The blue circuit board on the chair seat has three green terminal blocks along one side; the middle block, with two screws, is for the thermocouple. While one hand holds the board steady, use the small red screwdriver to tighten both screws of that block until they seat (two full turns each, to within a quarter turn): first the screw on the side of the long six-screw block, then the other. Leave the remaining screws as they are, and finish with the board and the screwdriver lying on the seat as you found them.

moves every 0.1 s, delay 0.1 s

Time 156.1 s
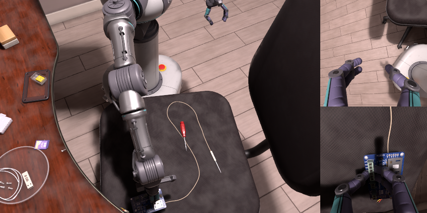C558 R499705300502600491531491406004t500489595i508504596m492504596e484638352 L556667447530591471405525479035t500523596i508477597m492477597e522581479

hold
hold
R501502498500499500500
R501504497
R501504498500499500500
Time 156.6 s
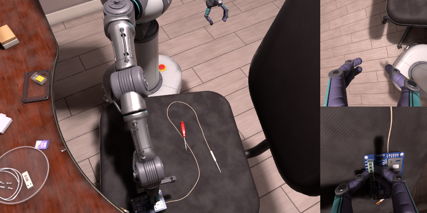C558 R499707299502600491532491406004t500489595i508504596m492504596e485641352 L556667447530591471405525479035t500523596i508477597m492477597e522581479

R501503499
R500503500
hold
R500501500
hold
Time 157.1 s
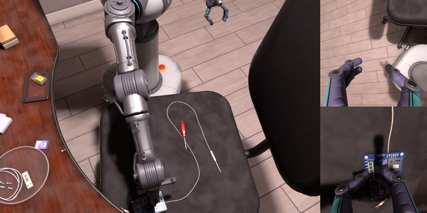C558 R499708299502600491533491406004t500489595i508504596m492504596e486644353 L556667447530591471405525479035t500523596i508477597m492477597e522581479

hold
Rt500511495i500495498m500493497
R500500500t500504498i500498499m500498499
Rt500499500i500501500m500501500
hold
Rt500499500i500501500m500501500
Rt500499500i500501500m500501500
Rt500497500i500504500m500504500
Rt500492500i500511500m500511500
Rt500491500i500515500m500515500
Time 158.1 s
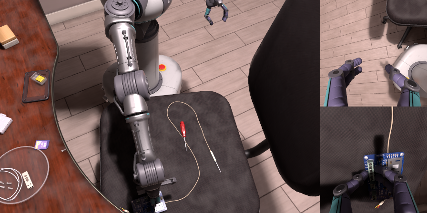C558 R499708299502600491533491406013t500484595i508509596m492509596e486644353 L556667447530591471405525479035t500523596i508477597m492477597e522581479

Rt500494501i500510501m500510501
Rt500498501
Rt500501501
Rt500502500
hold
R500499500
R500496500
